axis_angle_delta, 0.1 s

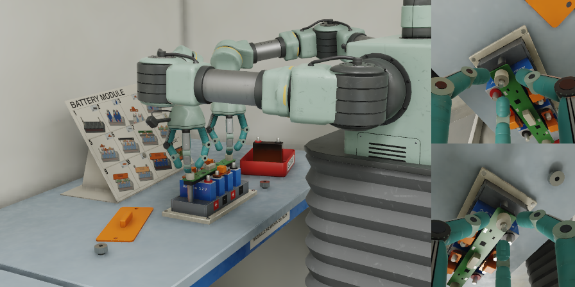R 580 -140 991, 0 1 -100, -98 -18 0, 37, tips 0 -27 146, 23 13 146, -23 13 147. L 553 59 993, -1 0 -100, 99 15 -1, 36, tips 0 26 146, 23 -13 147, -23 -14 147. Base. Camera -409 1163 1392, 60 -76 -23, -79 -62 -2

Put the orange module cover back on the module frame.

right position: 0.1 -1.2 1.7; rotation: 0.00 0.00 1.00 16.0; gripper: 3.7; thumb: 0.0 0.0 0.0; index: -0.1 0.0 0.0; middle: 0.0 0.0 0.0
left position: 2.2 3.3 2.2; rotation: 0.04 -0.17 0.98 6.1; gripper: 3.6; thumb: 0.0 0.0 0.0; index: 0.0 0.0 0.0; middle: 0.1 0.0 0.0
base: 0.0 0.0 0.0
